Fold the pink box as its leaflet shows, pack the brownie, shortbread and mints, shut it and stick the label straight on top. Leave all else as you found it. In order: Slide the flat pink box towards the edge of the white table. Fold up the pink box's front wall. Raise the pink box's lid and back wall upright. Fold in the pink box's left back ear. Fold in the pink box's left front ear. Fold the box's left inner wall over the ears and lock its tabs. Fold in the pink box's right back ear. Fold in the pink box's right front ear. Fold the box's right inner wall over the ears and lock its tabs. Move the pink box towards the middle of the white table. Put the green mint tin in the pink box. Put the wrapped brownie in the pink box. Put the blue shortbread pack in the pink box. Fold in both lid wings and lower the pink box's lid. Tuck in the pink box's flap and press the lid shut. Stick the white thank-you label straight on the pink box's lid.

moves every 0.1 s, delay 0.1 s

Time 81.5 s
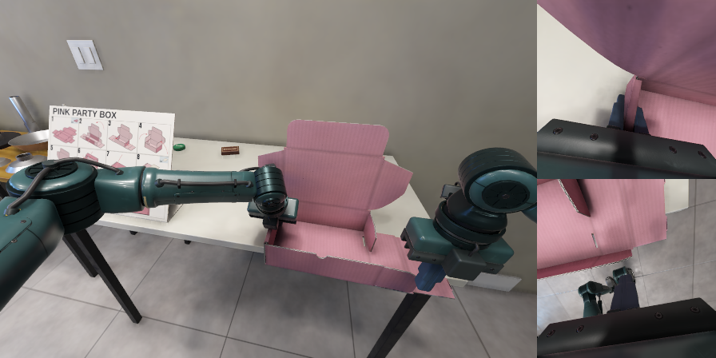C533 R565588305500600501598500480000e628547265 L505602361511587548598500479009e429542310

R505524525
R506509532
R501501535
R494500535
R484500531
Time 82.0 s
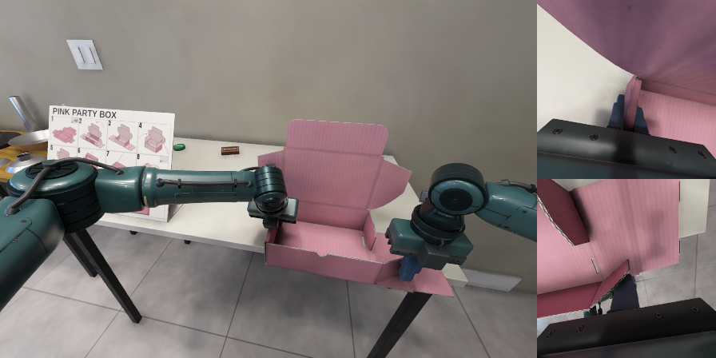C533 R567598319500600500598500480000e625552270 L505602361510587548598500480009e430542310

R476500524
R469500515
R466500507e479503525
R467500496500500500500e483501519
R470500488
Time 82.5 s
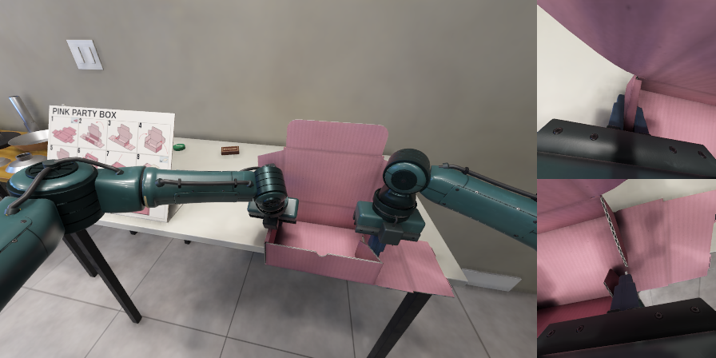C533 R554598329500600500598500480000e614556285 L505602361510587548598500479009e430542310

R482500489
hold
R499501499 L499504501501500500500
R500501500
hold
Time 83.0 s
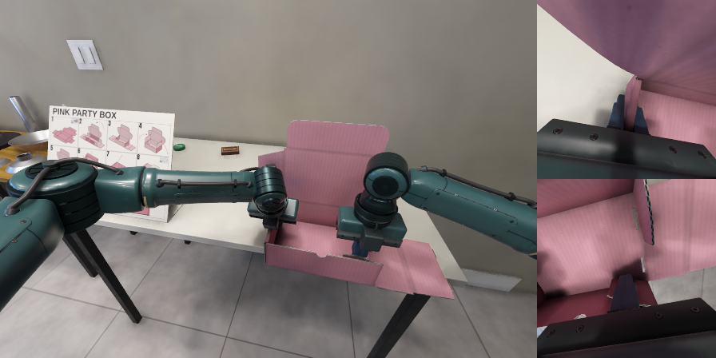C533 R546598326500600500598500480000e611556289 L505602361511587548598500478009e429542310

R501498502
R506486510
R512473518501500501500
R519466518504500503500
R525468511506500504540
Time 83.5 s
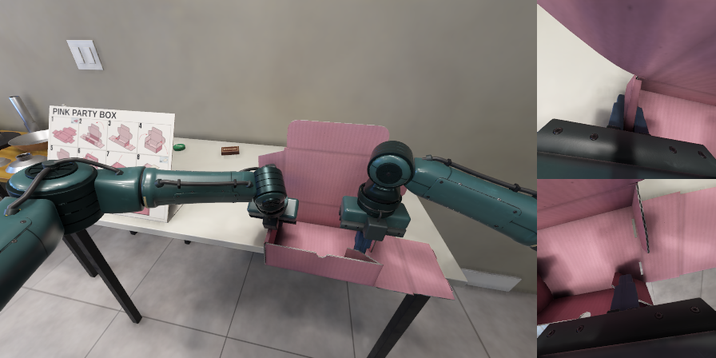C533 R548592329500600501598501480000e611554289 L505602361511587548598500478009e429542310

R534480497508501508540
R541493483509501511540
R545500476510501512540
R544502476510501512540 L499504501
R543508478509502513537
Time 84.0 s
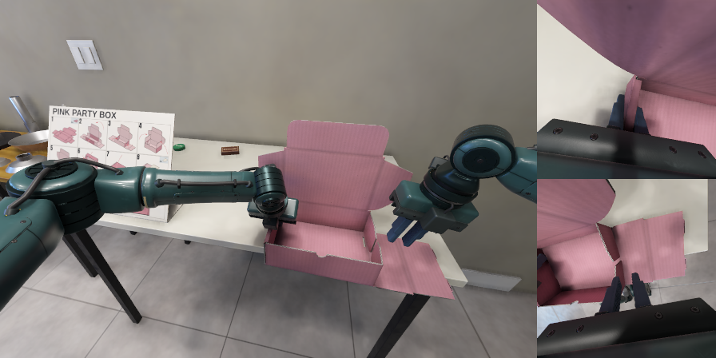C533 R567584326484597516596519480024e628549266 L505602361511587548598500478009e429542310

R542514481508502513500
R541521484508503513500
R541526487508503512500e497471449
R541528487508503512500e495482460
R541529487508503512500e495489471
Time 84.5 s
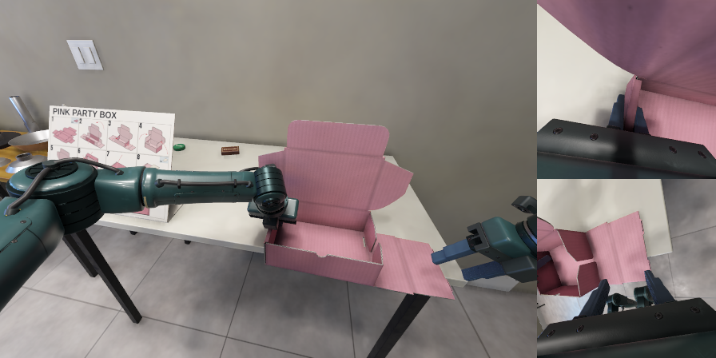C533 R589592316462587531587545481061e634532229 L505602361511587548598500478009e429542310

R541529488509503512500
R537530489508503511500
R522531493506502509500
R503534498504501506500
R483536505502501503500
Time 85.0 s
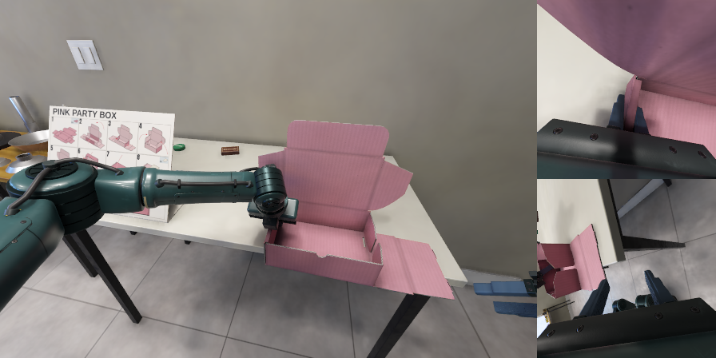C533 R608608311447572545575565484061e632532220 L505603361511587548598500478009e429542310

R473534508
R478522506
R491509502
R498502500
hold
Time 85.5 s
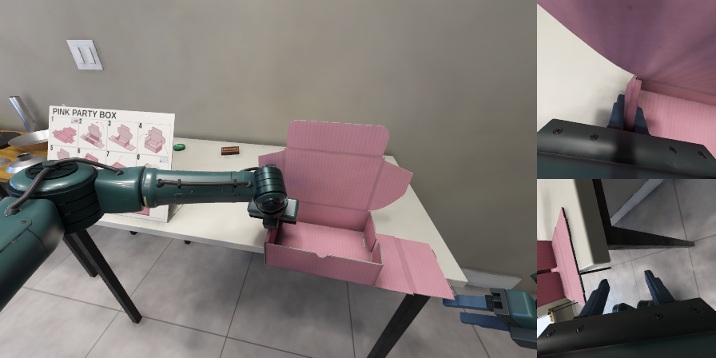C533 R599622313446570547573567484061e634537228 L505603361511587548598500478009e429542310

hold
hold
R489493502
R480484503
R485472503500500499500
R495464501500500498500
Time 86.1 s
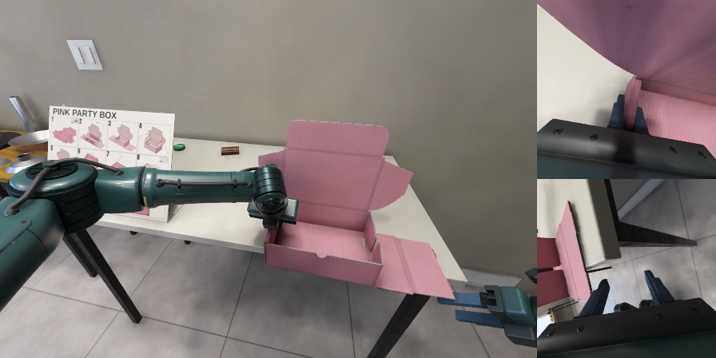C533 R595619313446570546573567484061e634536227 L505603361511587548598500478009e429542310

R497460502501501495500
R495460505501502492500
R492462511500502490500
R489465515500502489500e500497504
R486468519500502489500
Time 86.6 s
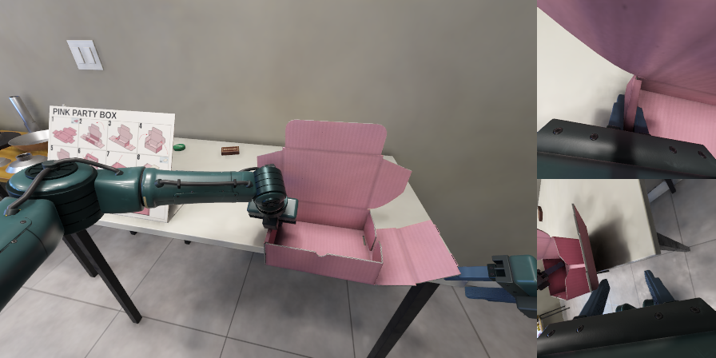C533 R592598316455575548580558483061e632528221 L505603361511587548598499479009e429542310

R484470522501502489500
R481473522501502489500
R478476523501502489500
R477479524501502488500
R475482525501502488500
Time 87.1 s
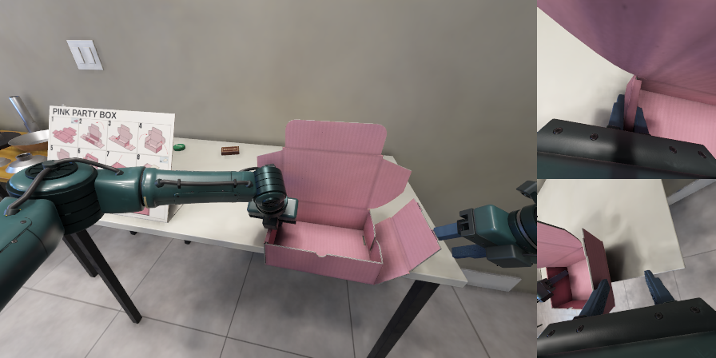C533 R583583326474582550590540481061e634534233 L505603361511587548598499479009e429542310

R473485526501501487500
R473489526501501487500
R475494522501501489500
R476500517499501491500
R478505514498500491500
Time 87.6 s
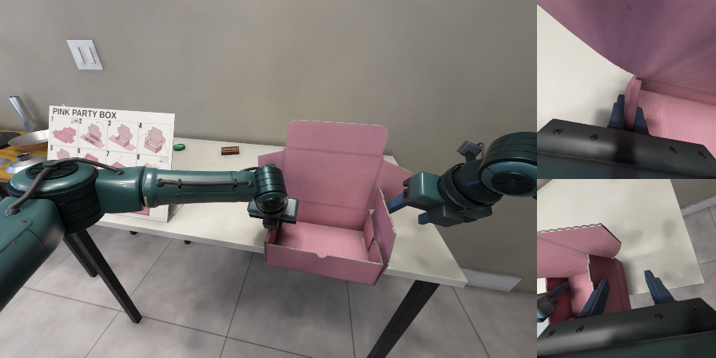C533 R569575339494585552596519480061e628550264 L505603361510587548598500479009e430542310

R479509514498500491500
R481515514498500491500
R485521513498500492500e481506524
R490526509499500494500
R494528506
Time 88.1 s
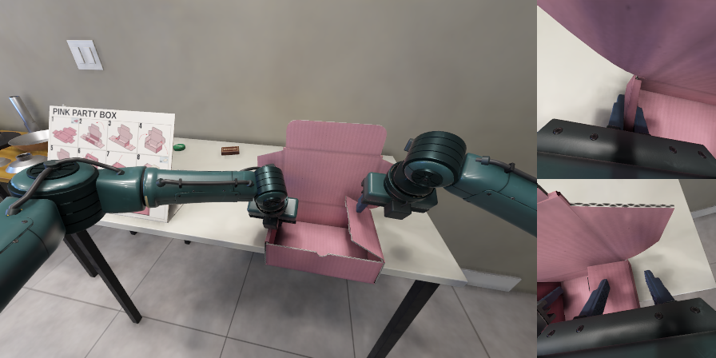C533 R558581346508587549598503479061e617555282 L505603361510588547598500480009e430542310

R493528504
R491526503
R494522502
R501518500499500500496
R505517499
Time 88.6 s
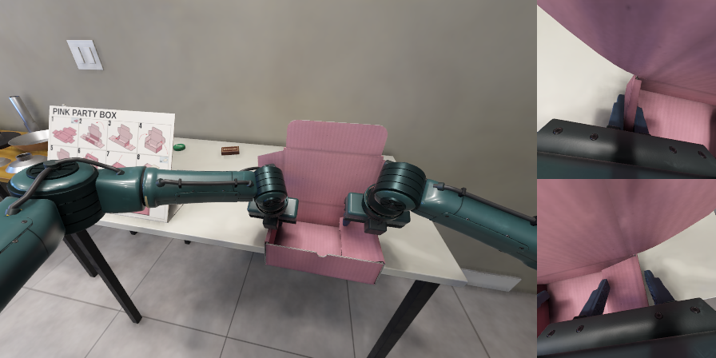C533 R555593348510586549598500479061e614561284 L505603361510587547598500479009e430542310

R507516499500500499489
R507514499
R506512499500500500488
R506509498
R507504499499500500487
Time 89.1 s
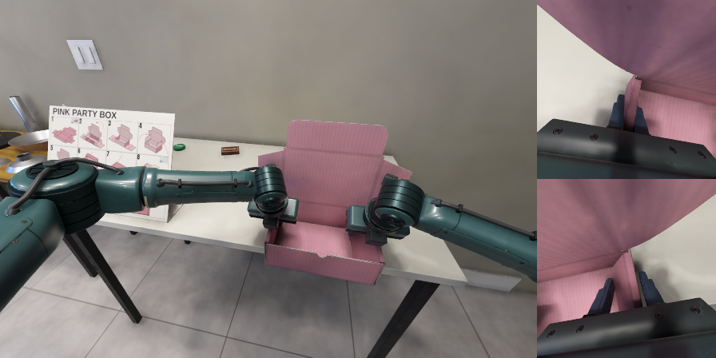C533 R557601347510586549598500479038e616563281 L505602361511587548598500479009e430542310

R507500499
R509499499500500499500
R508500499
R507500500500501498490
R506500500499501498473
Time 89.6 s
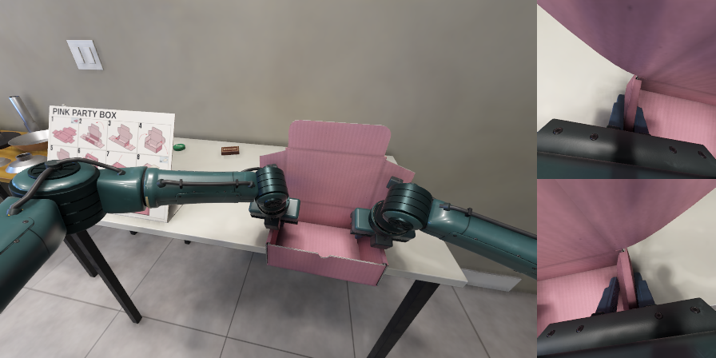C533 R559601347508587549598502480027e617563278 L506602361511587548598499478009e430542310

hold
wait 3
R499501501500500500500
hold
hold
R500507500500500500507
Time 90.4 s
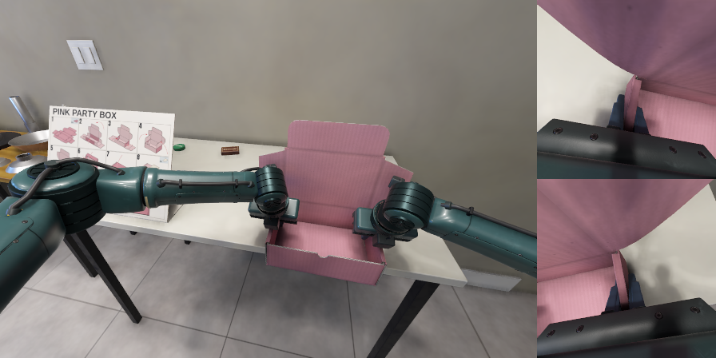C533 R561601347510587549598500479008e618562278 L506602361511587548598500479009e430542310

R500512500
R500517500
R500521499
R501519499500500500507
hold
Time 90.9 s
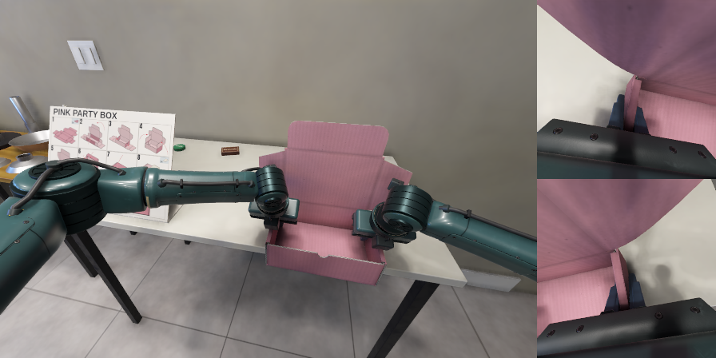C533 R561603347510587549598501479009e618563278 L506603361510588547598500479009e430542311

hold
R501516500501500498510
R502516500500500496505
R504515500501500493500
hold
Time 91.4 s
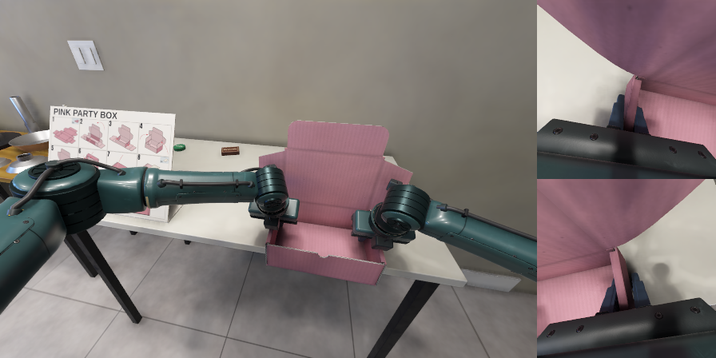C533 R561604347511588547598499479015e617563279 L506603361511587548598500479009e430542311

R503515501502500497500
R502515501
hold
hold
R500509501503500501493
R499504502504500504500e506496494
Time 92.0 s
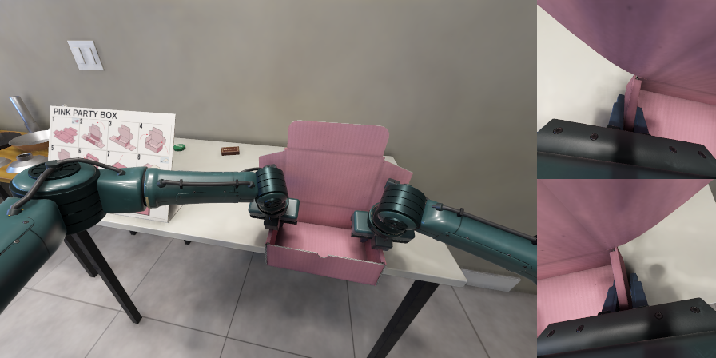C533 R561603346514588546598495479014e617563280 L506603361511587548598500479009e430542311

R500503502504500503500e505498494
R501503502503500500500
hold
R501503502503500499497
hold
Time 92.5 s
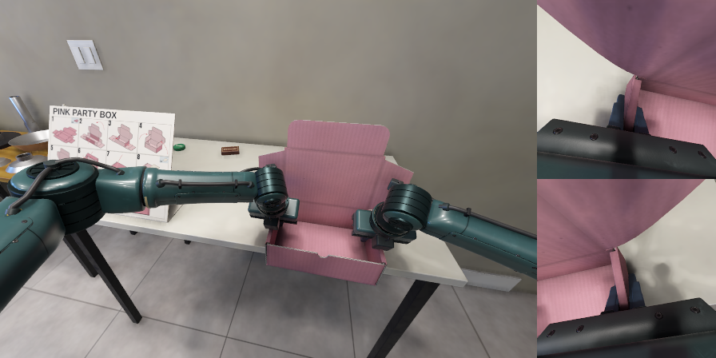C533 R561603346510588547598500479009e618562278 L506602361511587548598500479009e430542311

hold
R501502502 L498503502
R501498502e501494499 L498499502e499493500
R501490502e501487499 L498491502e499485500
R501481501e501482499 L498482501e498481500
R501476500e500481499 L497477500e498480500
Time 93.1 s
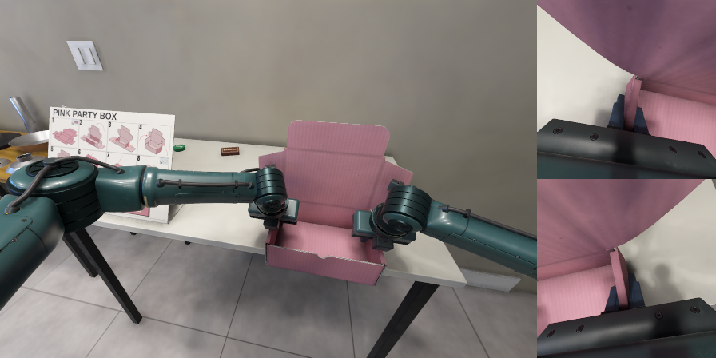C533 R561603346510587548598500479009e618561278 L506602361511586549598500479009e430540310

R500475500e500479500 L497476500e498478500
R500478501e500479500 L497480500e498479500
R501480500e500479499 L498482500e499480500
R501479500e500478499 L498480500e499479500
R501476500e501477500 L498477500e499477500
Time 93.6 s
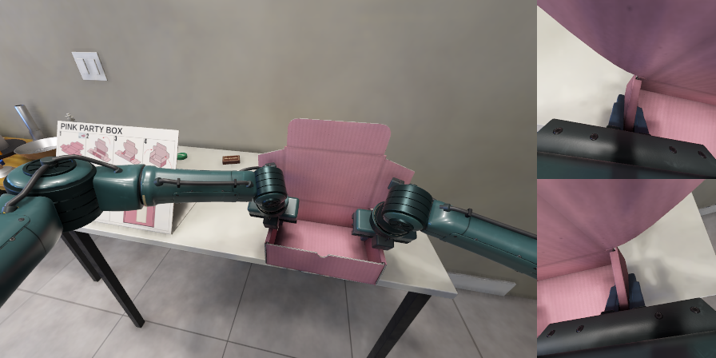C533 R560603346510587549598500479009e618562278 L505602361511586549598500479009e429541310

R501480501e500480500 L498481500e499481500
R501481501e500481499 L498483500e499482500
R501480501e500479499 L498481500e499479500
R501476500e500477500 L497478500e499477500
R501478500e500478500 L498479500e499478500
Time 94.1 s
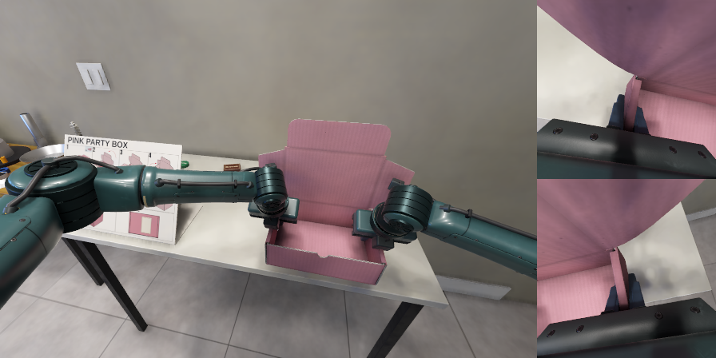C533 R561603346510587549598500479009e618562278 L506602361511586549598500479009e429541310

R501479501e500479500 L497481500e499479500
R501481501e500480499 L497482500e499481500
R501485500e500481499 L498486500e499482500
R501491500e500488499 L498493500
hold
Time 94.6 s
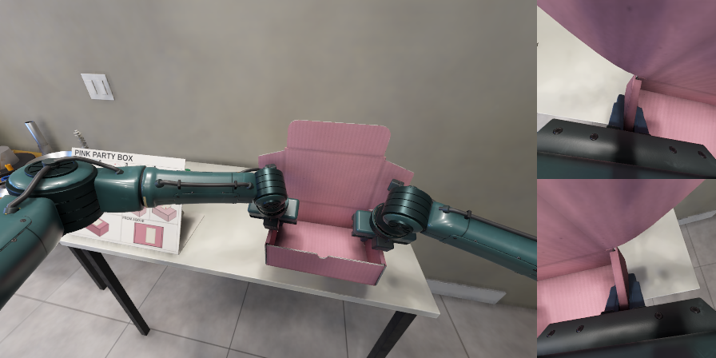C533 R561604346510587549598500479009e618562278 L506603361511586549598500479009e430542310

hold
hold
hold
hold
B506497500
B517493501
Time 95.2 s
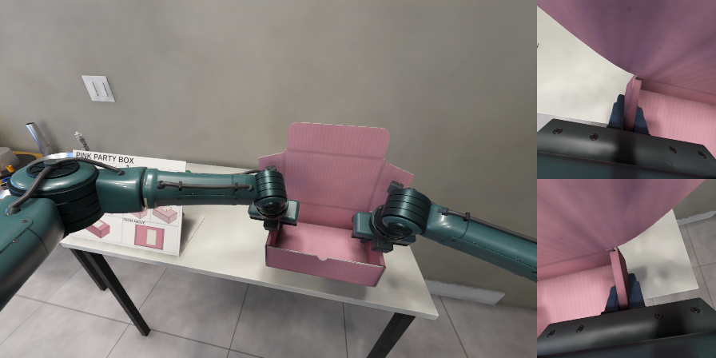C533 R561604346510587549598500479009e618563277 L506603361511586549598500479009e430542310

R501500502 L498501502 B529487502
B539482502
B547477502
B554475503
B558473503
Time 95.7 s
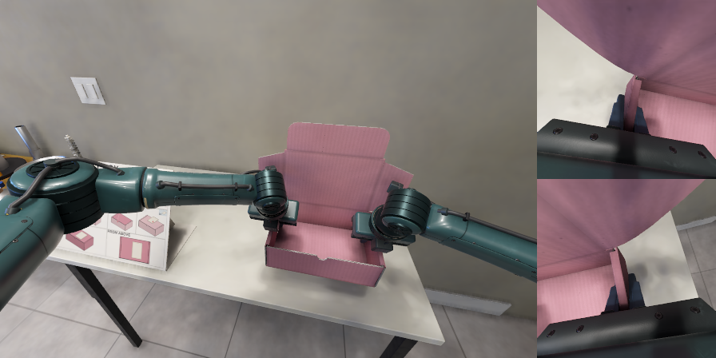C533 R561604346510587549598500479009e618563278 L506603361511586549598500479009e430542310

B559473503
B556474503
B552476503
B545479502
B537483502
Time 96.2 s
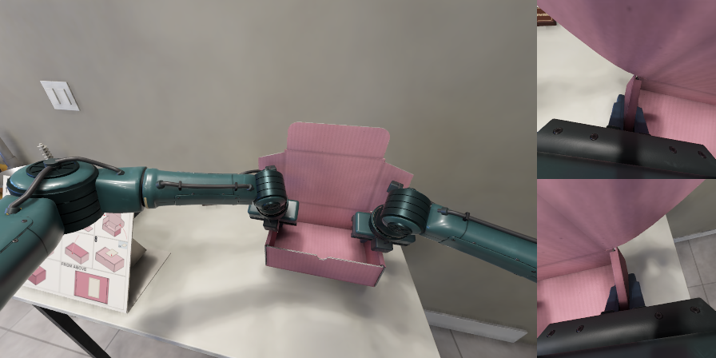C533 R560604346510587549598500479009e618563277 L505603361511586549598500479009e430542310

B526487501
B515493501
hold
hold
hold
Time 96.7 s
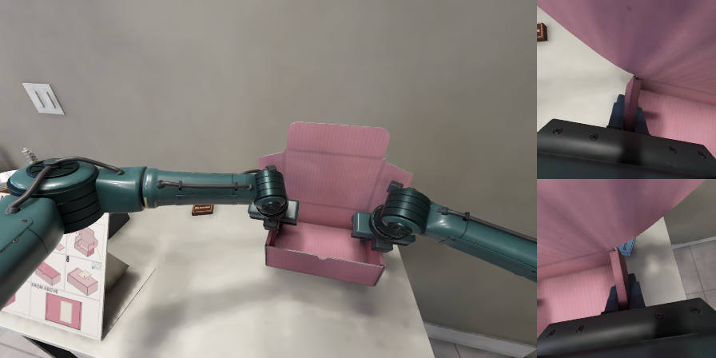C533 R560604346510587549598500479009e618563277 L505603361511586549598500479009e429542310

hold
hold
hold
hold
R487512507500498500500 L483515503500497500500
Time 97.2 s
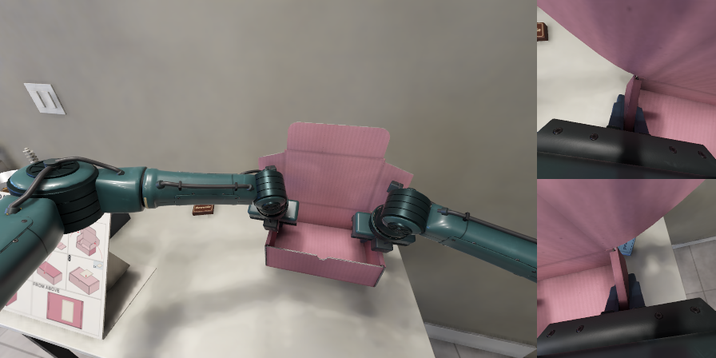C533 R561604346510587549598500479009e618563277 L505603361511586549598500479009e430542310

R474524514500495500500 L465530505500494500500
R467530517500494500500 L454539507500493500500
R468528517500494500500 L452539508500492501500e475516492
R470528516500494501500 L451540508500492502500e476514491
R471527517501494501500 L449540509500491502500
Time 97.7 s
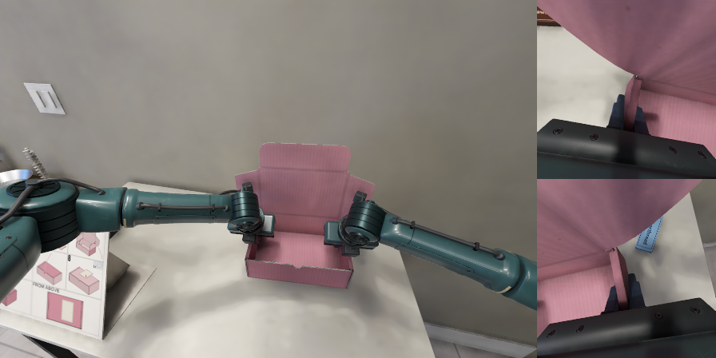C533 R546618353507587549599499487009e608570285 L490618363508586550599498487009e420548308

R472526517501494502500 L445541510500490503500
R473526517501494502500 L445541509500490503500
R474526517501494503500e479509508 L458534507
R478525516500494503500 L473526505
R488519511 L486517503
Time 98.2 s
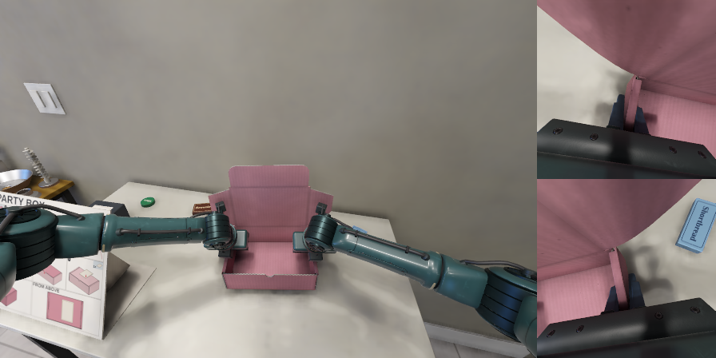C533 R528633362504587549600498497009e591578293 L472635366504586551600496497009e411557303

R496515504501498503500 L494511500500498503515
R499509501
R500506501501499501515
hold
hold
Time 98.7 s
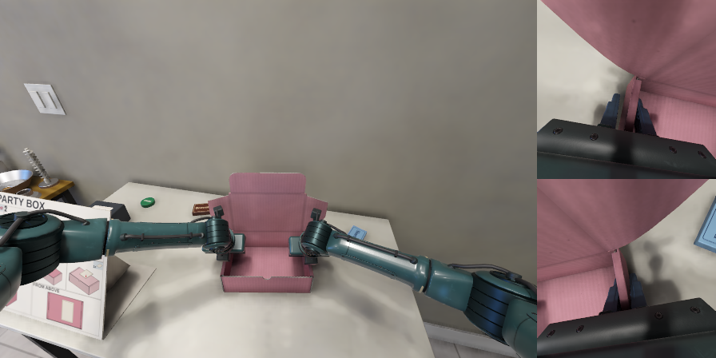C533 R526639364500587550600500500021e588581293 L469639367501586551600499500024e412559303

hold
hold
R500502500500500500500
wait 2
R499483493 L500482493e493487500
R499464486 L500463486
R500452483 L500452483
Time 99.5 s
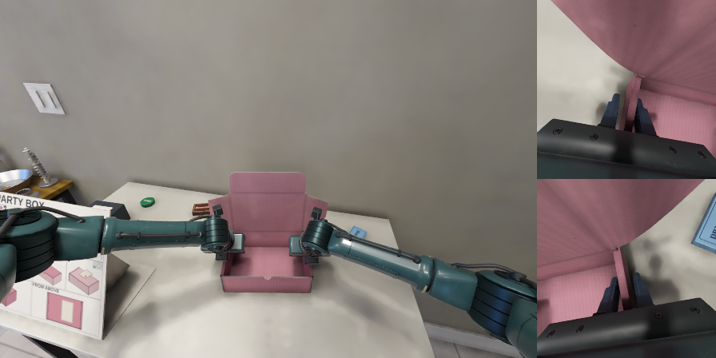C533 R526635361500587549600500500024e589580293 L469634364500586551600500500024e411557302

R500452484 L497456481499500500540
R499448491e508479507 L483466478495496500540e476478491
R499448497e504477510 L467478474491493499540e470481485
R499465500 L458483471489491499500e468484479
L457484470489490499500e467488475
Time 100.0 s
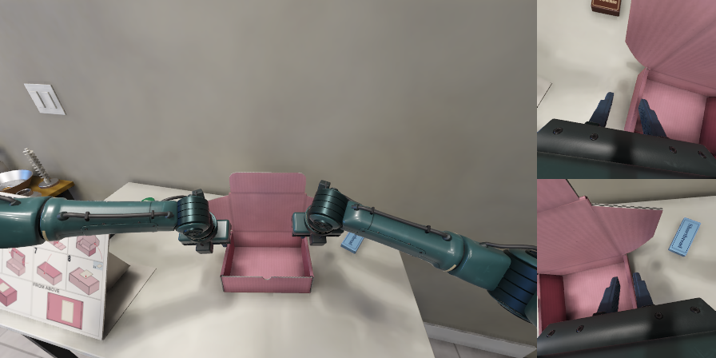C533 R526609356500587550600500500024e594571296 L460616353498590544600499506049e399546298

R500499500 L458484470489490499500e468488473
L457484470489491499500e469489470
R500500500e500499500 L457483470488491499500e472490468
L461484473489491499500e476491470
L476491483493494499500
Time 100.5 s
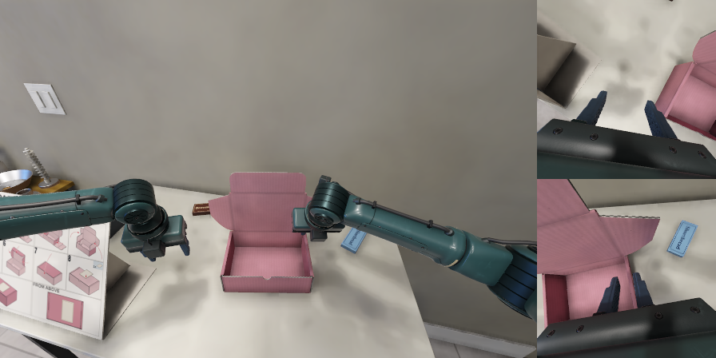C533 R526608356500587550600500500024e594569296 L438607337495597524597499524067e382539282

L491497494
L499500499
hold
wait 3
R500499499
hold
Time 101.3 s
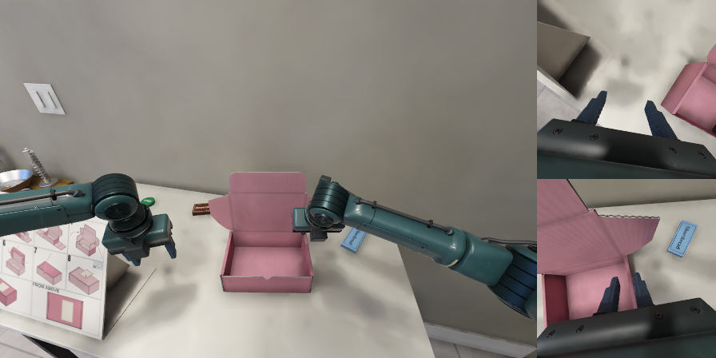C533 R526608356500587550600500500024e594569296 L433605333494598520596500527067e378538277

hold
hold
B499502497
B499507487
B498513472
B497520457
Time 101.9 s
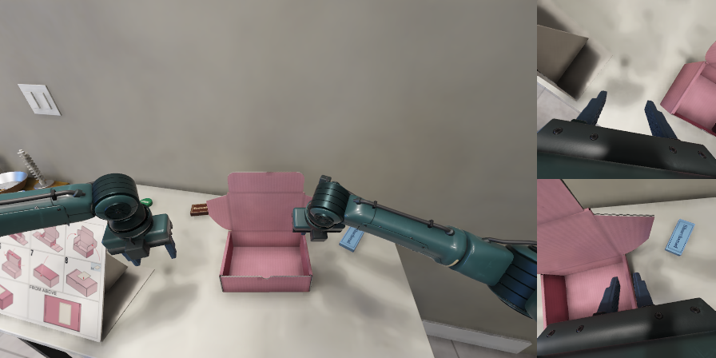C533 R526607356500587550600500500024e594569298 L433605334494598520596500527067e378538276

B496526446
B496531437
B497534431
B497535427
B496534428
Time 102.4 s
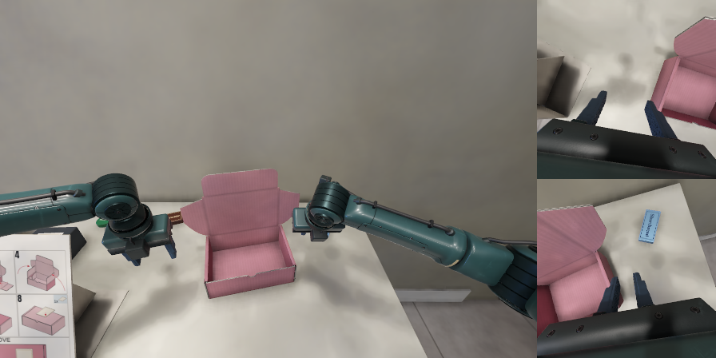C533 R526607356500587550600500500024e594569299 L433605334494598520596500527067e379538274

B496532432
B497529439
B497524449
B498519461
B498512475
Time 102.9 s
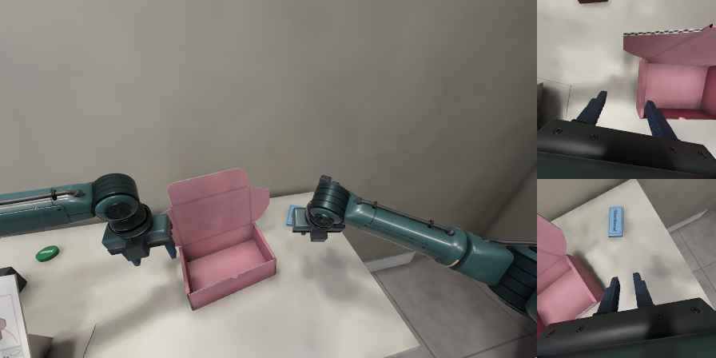C533 R526607356500587550600500500024e595569296 L434605333494598520596500527067e378538277

B499505489
B498503491
B494507481
B489514464
B485520450
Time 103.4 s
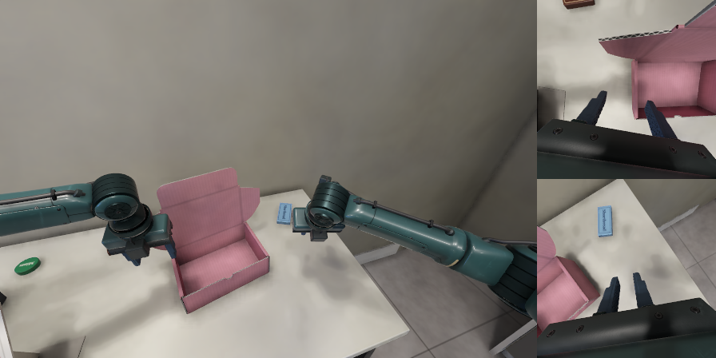C533 R526608356500587550600500500024e594569298 L433605333494598520596500527067e378538276

B483524439
B481527432
B480529427
B479530426
B480529428
